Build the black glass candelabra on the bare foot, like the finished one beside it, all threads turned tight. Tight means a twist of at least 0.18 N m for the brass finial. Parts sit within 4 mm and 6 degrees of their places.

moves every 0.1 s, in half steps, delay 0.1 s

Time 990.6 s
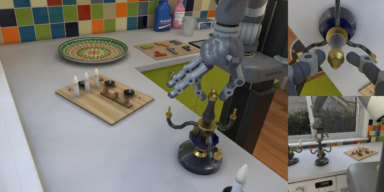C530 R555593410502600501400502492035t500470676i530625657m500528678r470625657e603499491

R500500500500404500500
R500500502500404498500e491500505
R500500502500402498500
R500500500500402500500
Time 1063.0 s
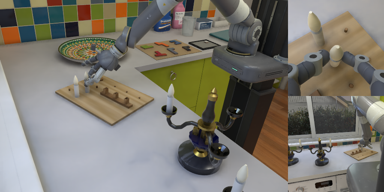C530 R442639512432572484477500597019t500478676i530625657m500520678r470621660e556520503

Rt500511496i500490508m500484494r500494505
R500498500i500491507m500484494r500491506
R500486500i500492506r500492506
R500470502i500492505r500492505
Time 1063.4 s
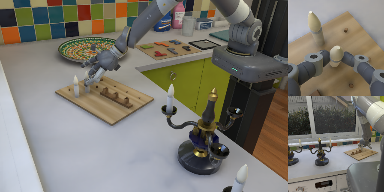C530 R442639512432572484477500597016t500479675i530615665m500518677r470615665e556520503

R500452502i500493505r500492505
R502442500i500494504
R507440495500498500500i500494503r500493504
R516444490500494500500i500499500r500494503
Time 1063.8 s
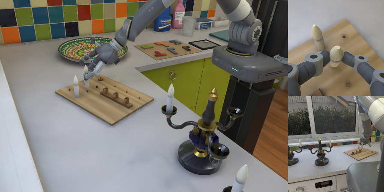C530 R442630512432572484477500597016t500479675i530607671m500518677r470605671e560514507

R531458482500490500500i500499500
R549474473500486498500i500496502r500496502
R567482460500480498500r500496502
R580482453500476500500
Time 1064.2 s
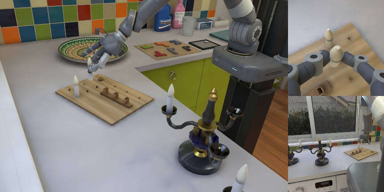C530 R448620508434572479470500595016t500479675i530604672m500518677r470600674e568505511

R586482452500474500500i500496502r500497501
R586482450500474500500
R587482448500472500500
R586482450500472500500
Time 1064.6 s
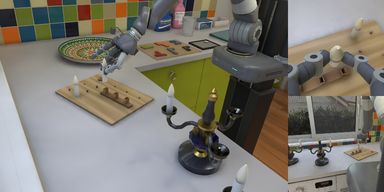C530 R467616497438572468453499588016t500479675i530598675m500518677r470596676e579497514

R586482450500474498500i500498500r500499500
R587482448500474498500
R587484446498472500500i500498501
R586484450498472500500
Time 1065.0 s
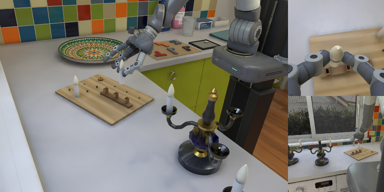C530 R486612486446572456436499577016t500479675i530596676m500518677r470594676e591490520

R586482450500472498500
R587480448500472498500
R585482448500474500500
R585482448500474500500
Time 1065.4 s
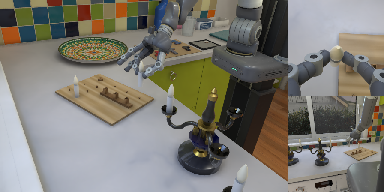C530 R506608475456572446422499562016t500479675i530595677m500518677r470594676e601485528

R585482448500472500500
R587482448498472500500
R585482448498474498500
R585482448500474498500
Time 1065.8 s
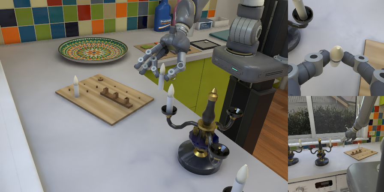C530 R525604463467571438411498546016t500479675i530595677m500518677r470594676e610483534

R585482448500472500500
R584482450500472500500
R585482448500474500500
R585480448498474500500
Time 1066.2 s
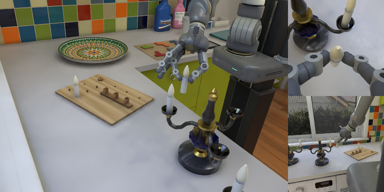C530 R544600452480571433404498527016t500479675i530595677m500518677r470594676e616482540

R585482448498472498500
R584482450500472498500
R582482450500474500500
R578482451498476500500
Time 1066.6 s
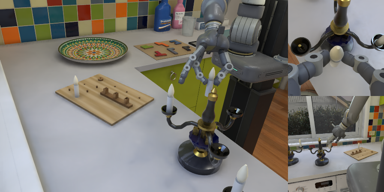C530 R563596440494571430400498507016t500479675i530595677m500518677r470594676e620482543

R567484460498480500500
R553490468500482500500
R540502478500486500500
R527516484498492498500
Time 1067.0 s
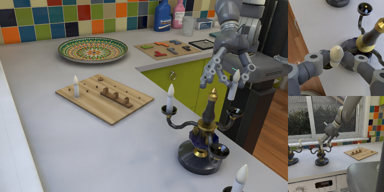C530 R578593431504571430400497491016t500479675i530595677m500518677r470594676e621482543

R513524492498496498500
R505524497
R500512500
hold
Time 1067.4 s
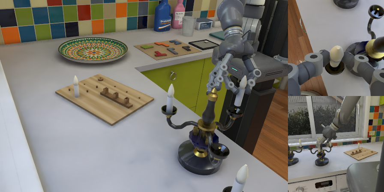C530 R582597429508571430401498487016t500479675i530595677m500518677r470594676e619482538

hold
hold
R500502500
R500506500500500502500
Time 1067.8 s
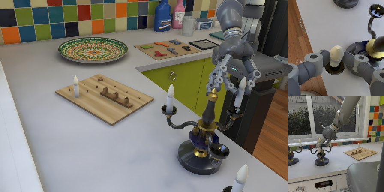C530 R582598429508571430401498487016t500479675i530595677m500518677r470594676e618482538

R500508500
R502510500501500504500
R502512502
R500510502500500502500
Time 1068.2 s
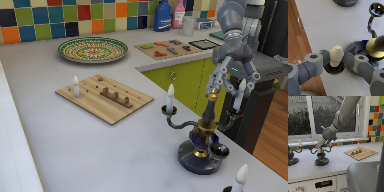C530 R582600429506571430401495487016t500479675i530595677m500518677r470594676e618482537

R498510500
R500512500500500502500
R500512500
R500510500
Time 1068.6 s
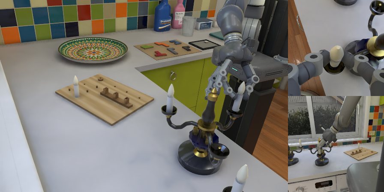C530 R582602429505571430401494487016t500479675i530595677m500518677r470594676e617482535

R500510500
R500510500498500502500
R500510500
R500510500
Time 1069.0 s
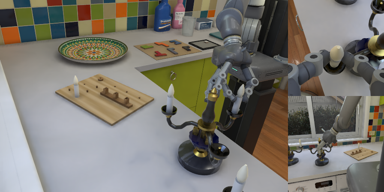C530 R582604429505571429401493487016t500479675i530595677m500518677r470594676e616483533

R500510500
hold
hold
hold
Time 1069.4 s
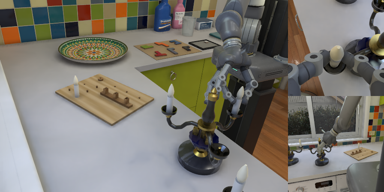C530 R582606429505570429401494487016t500479675i530595677m500518677r470594676e615483532

hold
Rt500505498m500492497
R500500500498498502500t500499500m500499500
Rt500498500m500501500
R498500500500500500500t500497500m500503500
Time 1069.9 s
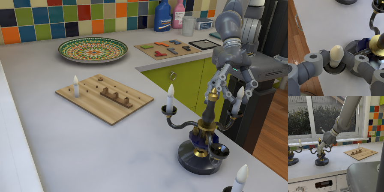C530 R582606429505570429401493486018t500478675i530595677m500519677r470594676e615483532

Rt500496500m500504500
R500498502t500493500i500509496m500508500r500509496
R499490510i500517491r500516491
R497482520i500521487r500517491
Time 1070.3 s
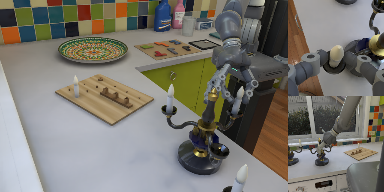C530 R582606429505570429401493486028t500473675i530599675m500524678r470598674e615483532

R496474526t500497500i500517488r500516490
R496472526i500514489r500513491
R497478522i500509492r500512491
R498486514502500500500i500506495
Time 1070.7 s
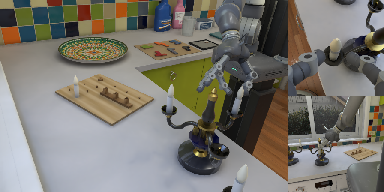C530 R581600434504570429401493487035t500470675i530620661m500528678r470617663e619482539

R499494506r500505496
hold
Rr500501499
hold
R498500502
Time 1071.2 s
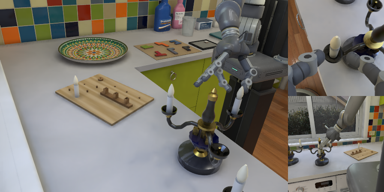C530 R581599436504570429401493487035t500469675i530625657m500528678r470624657e621482542

R485502508500504500500
R467506517500510498500
R443510530502518498500
R424514537504524499500
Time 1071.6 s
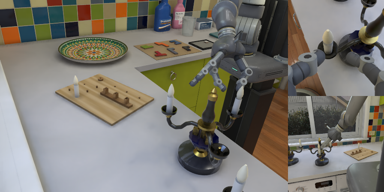C530 R576600438501571429401494492035t500469675i530624657m500528678r470623658e620482542

R415516542504528499500
R410516545502528500500
R408516545502528500500
R408516545504530499500
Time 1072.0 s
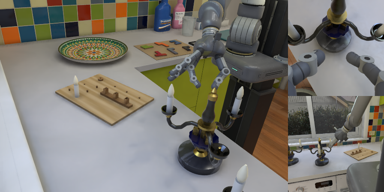C530 R556603448488572432401494512035t500469675i530624657m500528678r470623658e618482540

R408516545504530499500
R410516545502530498500
R410516545502528498500
R409516543504528499500
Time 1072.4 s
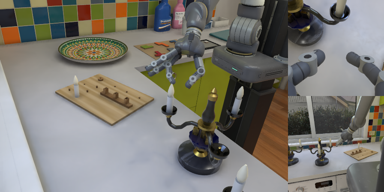C530 R536607458475574438406496534035t500469675i530624657m500528678r470623658e612483535

R409516543504530499500
R410514545502530498500
R408514545502530500500e465512464
R409516543502528500500
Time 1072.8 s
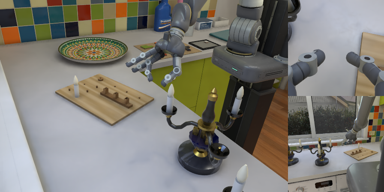C530 R515611468464576446415497553035t500469675i530624657m500528678r470623658e604485529

R411516541502528498500
R408514545502530498500
R408514545502530498500
R409516543502528498500
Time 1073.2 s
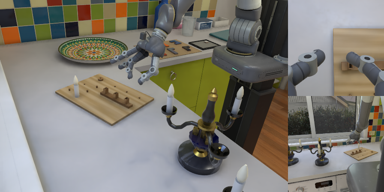C530 R495614478454577456429498570035t500469675i530624657m500528678r470623658e595488521

R409516541500528498500
R409514543500530498500
R408514545502530498500
R409514543502528498500
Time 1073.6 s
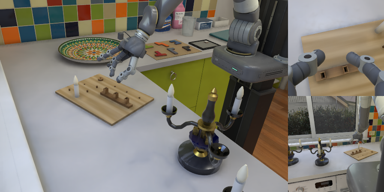C530 R474618488448579467446499584035t500469675i530624657m500528678r470623658e584495514

R409516541500528498500
R409514541500528498500
R415514540500526498500
R426514531500524500500
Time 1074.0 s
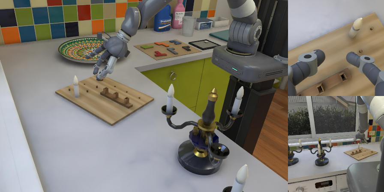C530 R454622498445581479464500593035t500469675i530624657m500528678r470623658e572504506

R438516523500518500500
R452518513500512500500
R469520505e478534483
R482518499e485522490
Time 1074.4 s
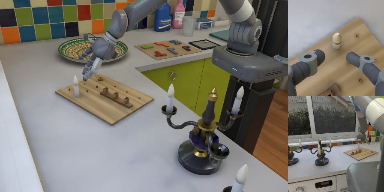C530 R441626502444581486476500597035t500469675i530624657m500528678r470623658e563515500

R492510499
hold
hold
hold
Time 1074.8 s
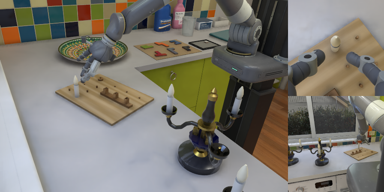C530 R440628502443581486476500597035t500469675i530624657m500528678r470623658e561518498

R500500498500502500500
R498502500
R492510499
R484518498
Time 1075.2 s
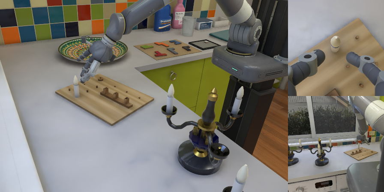C530 R439628502443581486477500597035t500469675i530624657m500528678r470623658e561518498

R479528495
R477534494
R479532495
R481528495
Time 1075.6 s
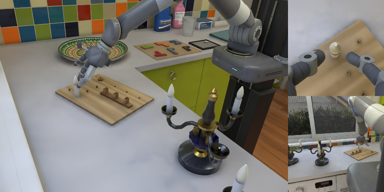C530 R435635501443581486477500597035t500469675i530624657m500528678r470623658e557524497

R484520496
R490512497t500503500m500497500
R496506499t500511500m500489500
R498502500
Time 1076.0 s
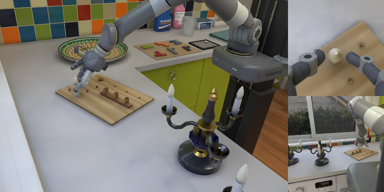C530 R432639500443581486477500597033t500470675i530624657m500527678r470623658e553528497

Rt500502500m500498500r500501499
Rt500506498i500497502m500492497r500499501
Rt500509497i500494505m500486495r500495504
Rt500512496i500493506m500483494r500491507
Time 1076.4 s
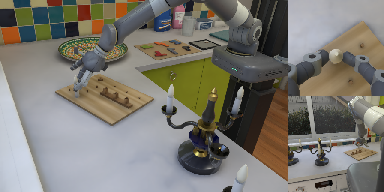C530 R432639500443581486477500597018t500477675i530622659m500519677r470622659e553529497

Ri500492506r500491507
Ri500492506r500492506
Ri500492506r500492505
Ri500492505r500492505
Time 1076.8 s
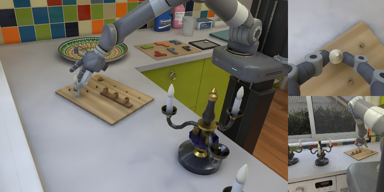C530 R432639500443581486477500597016t500479675i530613666m500518677r470612667e553529497

R500496500i500492505r500492505
R500484500i500492505r500492505
R500468500i500492504r500493504
R500450500
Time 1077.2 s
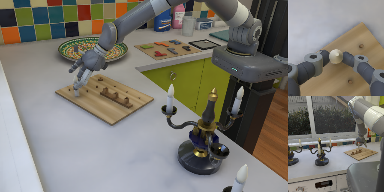C530 R432637500443581486477500597016t500479675i530604672m500518677r470603673e553528497

R502440498
R507438493i500495502r500498501
R517444484500496500500
R533456467500492500500
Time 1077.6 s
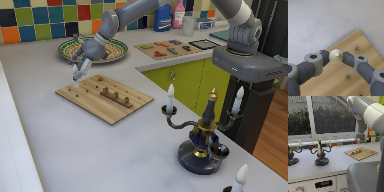C530 R433624499443581486476500597016t500479675i530597675m500518677r470599675e558523496

R552468451502490500500
R564472437502488500500
R569472430500486498500e559462485
R571472430500486498500
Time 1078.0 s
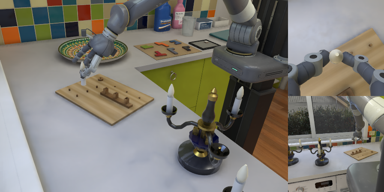C530 R445616487444581482468499595016t500479675i530595676m500518677r470599675e568514495

R573472430500486498500
R574472428500486498500
R574472428500486498500
R574474428500486498500
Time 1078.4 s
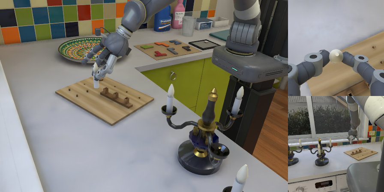C530 R461610472447581476458500591016t500479675i530595676m500518677r470599675e582506493

R572472428500486500500
R572472428500484500500
R574472428500484498500
R571472430500486498500
